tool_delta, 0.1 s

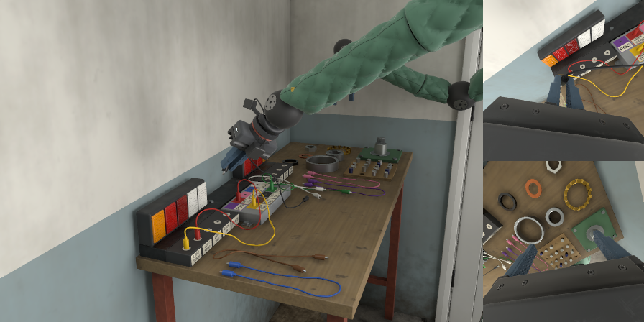R 418 349 1950, 0 100 0, 74 0 67, 110. L -42 347 1094, -63 71 32, 76 48 44, 12. Camera 604, -1 30 96, 100 3 0

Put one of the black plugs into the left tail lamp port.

R500499500500500500500 L516511566501499468488
